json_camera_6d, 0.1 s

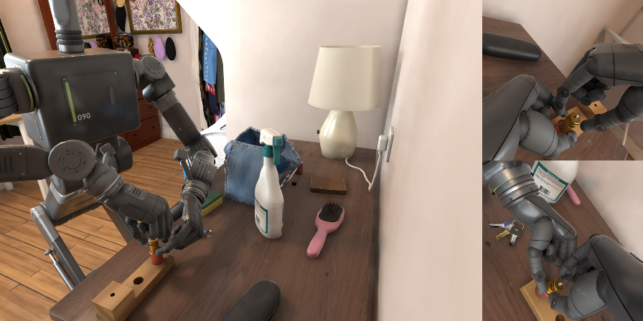R -182 162 605, 3 91 41, 100 -7 6, 15, tips 15 26 124, 15 68 126, 6 44 74, -10 40 66, -21 39 60. L -177 181 615, -69 62 -37, -66 -33 68, 12, tips 16 -27 124, 15 -64 125, 7 -45 63, -10 -43 56, -22 -42 51. Base. Camera 472, -2 -91 -40
{"right": {"position": [-0.182, 0.162, 0.605], "rotation": [-0.084, -0.410, 0.908, 0.996, -0.066, 0.063], "gripper": 0.015, "thumb": [0.015, 0.026, 0.124], "index": [0.015, 0.068, 0.126], "middle": [0.006, 0.044, 0.074], "ring": [-0.010, 0.040, 0.066], "little": [-0.021, 0.039, 0.060]}, "left": {"position": [-0.177, 0.181, 0.615], "rotation": [-0.303, -0.711, -0.635, -0.655, -0.328, 0.680], "gripper": 0.012, "thumb": [0.016, -0.027, 0.124], "index": [0.015, -0.064, 0.125], "middle": [0.007, -0.045, 0.063], "ring": [-0.010, -0.043, 0.056], "little": [-0.022, -0.042, 0.051]}, "base": [0.000, 0.000, 0.000]}

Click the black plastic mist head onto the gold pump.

{"right": {"position": [-0.182, 0.162, 0.605], "rotation": [-0.085, -0.410, 0.908, 0.996, -0.066, 0.063], "gripper": 0.016, "thumb": [0.015, 0.025, 0.124], "index": [0.015, 0.068, 0.125], "middle": [0.006, 0.044, 0.073], "ring": [-0.010, 0.040, 0.066], "little": [-0.021, 0.039, 0.060]}, "left": {"position": [-0.177, 0.181, 0.615], "rotation": [-0.303, -0.710, -0.635, -0.655, -0.328, 0.680], "gripper": 0.014, "thumb": [0.016, -0.027, 0.124], "index": [0.015, -0.067, 0.125], "middle": [0.007, -0.044, 0.068], "ring": [-0.010, -0.040, 0.061], "little": [-0.022, -0.040, 0.054]}, "base": [0.000, 0.000, 0.000]}
